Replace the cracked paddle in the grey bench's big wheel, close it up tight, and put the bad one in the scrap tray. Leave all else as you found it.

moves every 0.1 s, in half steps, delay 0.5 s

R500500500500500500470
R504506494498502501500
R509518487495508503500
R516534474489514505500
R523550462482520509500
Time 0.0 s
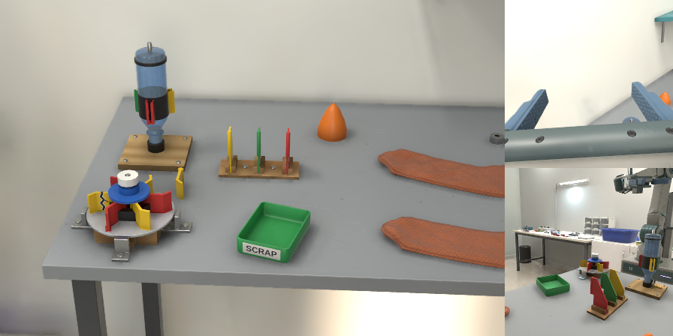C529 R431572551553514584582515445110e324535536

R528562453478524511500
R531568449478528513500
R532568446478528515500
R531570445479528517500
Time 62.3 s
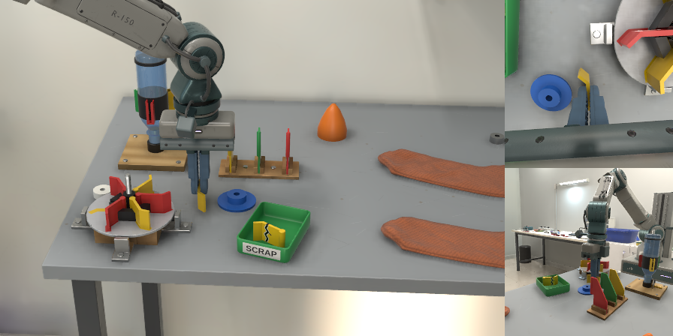C529 R480662519500600500400500503002e406561496

R467458487500540500500
R463464483500540500500
R459470480500538500500
R457470481500538500500
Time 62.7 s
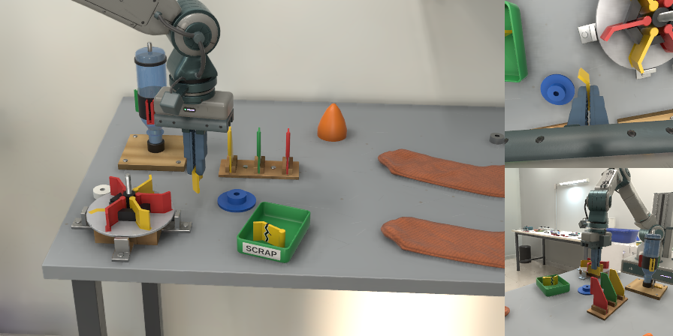C529 R479654519500600500402500519002e402556499

R457470481500538500500
R457470481501538502500
R456472479501538502500
R456470479500538500500
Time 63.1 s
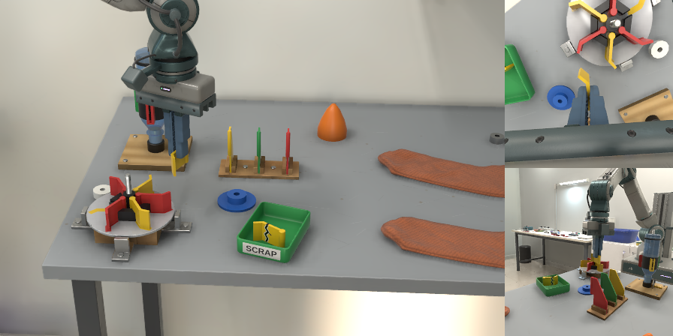C529 R471644516500600500413500550002e393549503

R456470479500538500500
R457470481500538500500
R457476481500538500500
R460498482500538500500
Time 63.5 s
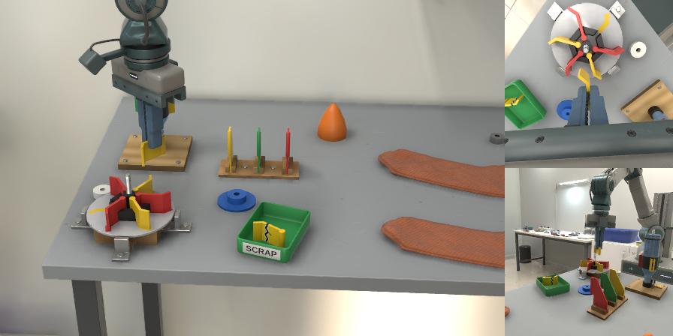C529 R462637511500600500431500572002e383542507

R465520484501538502500
R477540489501538502500
R488550495500538500500
R494550496500534500500
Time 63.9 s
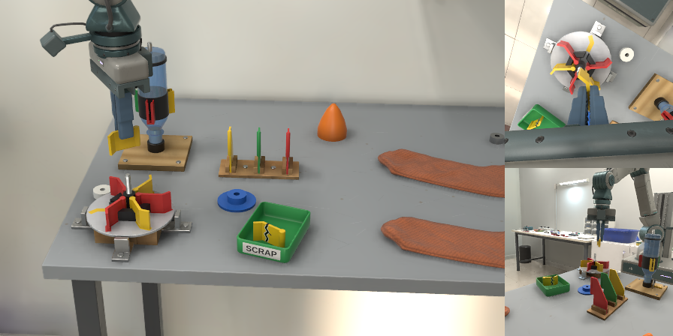C529 R454632507500600500451500587002e374537513

R496544497500530500500
R497534499500526500500
R500526500500520500500e511506486
R500516500
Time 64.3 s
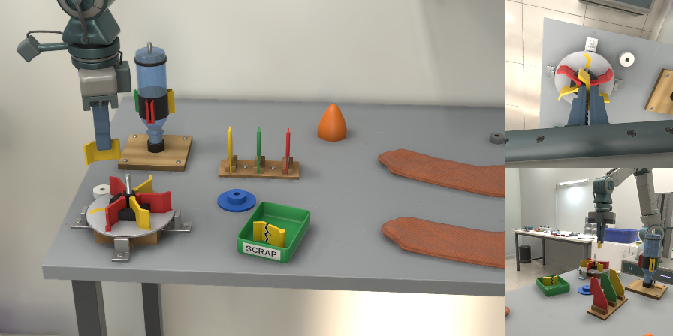C529 R447636504500600500481500598002e370535516

hold
hold
hold
hold
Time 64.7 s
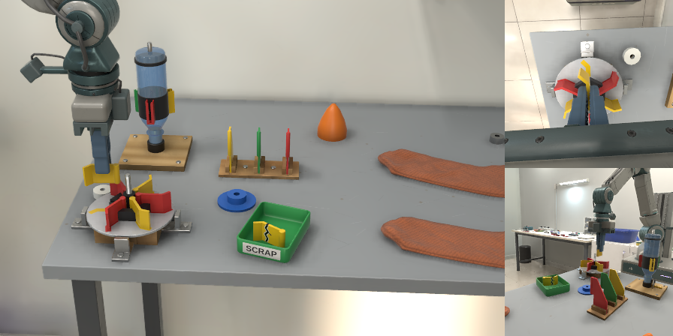C529 R446645504500600500502500600002e373537514

R503502501
R506506499497502499500
R504510498
R502510499500500500500
R500510500
R500512500
